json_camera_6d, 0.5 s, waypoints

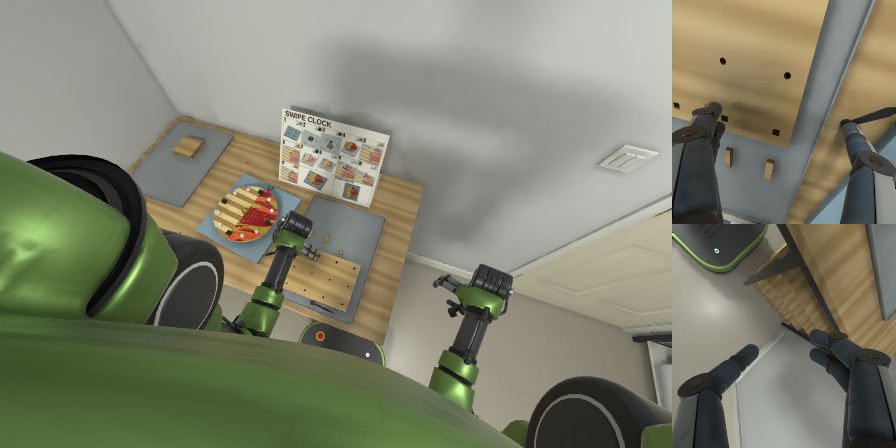R 358 227 839, -25 11 96, -52 -85 -4, 56, tips 0 -37 145, 12 36 147, -12 36 147. L -145 105 949, 16 49 86, -96 -14 26, 126, tips 0 75 145, 12 -75 147, -12 -74 147. Base. Camera 1776, 0 -46 -89
{"right": {"position": [0.358, 0.227, 0.839], "rotation": [-0.817, 0.512, -0.266, -0.522, -0.852, -0.038], "gripper": 0.056, "thumb": [0.000, -0.037, 0.145], "index": [0.012, 0.036, 0.147], "middle": [-0.012, 0.036, 0.147]}, "left": {"position": [-0.145, 0.105, 0.949], "rotation": [-0.245, 0.863, -0.442, -0.955, -0.138, 0.261], "gripper": 0.126, "thumb": [0.000, 0.075, 0.145], "index": [0.012, -0.075, 0.147], "middle": [-0.012, -0.074, 0.147]}, "base": [0.000, 0.000, 0.000]}

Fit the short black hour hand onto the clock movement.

{"right": {"position": [0.358, 0.227, 0.839], "rotation": [-0.817, 0.512, -0.266, -0.522, -0.852, -0.037], "gripper": 0.056, "thumb": [0.000, -0.037, 0.145], "index": [0.012, 0.036, 0.147], "middle": [-0.012, 0.036, 0.147]}, "left": {"position": [-0.151, 0.114, 0.942], "rotation": [-0.244, 0.862, -0.443, -0.955, -0.135, 0.263], "gripper": 0.126, "thumb": [0.000, 0.074, 0.146], "index": [0.012, -0.074, 0.147], "middle": [-0.012, -0.074, 0.147]}, "base": [0.000, 0.000, 0.000]}
